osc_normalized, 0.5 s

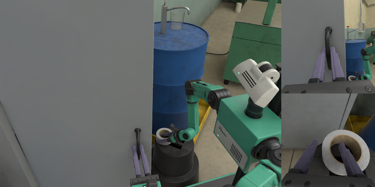R 257 -463 442, 52 -61 -60, -77 -64 0, 57. L 566 88 1051, -11 -98 17, -99 11 0, 11. Camera 699 580 1648, -23 -77 -59, -96 29 -1

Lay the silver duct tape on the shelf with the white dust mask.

[0.021, -0.027, -0.064, 0.004, 0.017, 0.000, -0.43, 0.000, 0.000, 0.000, 0.000, 0.000, 0.000, 1.00]
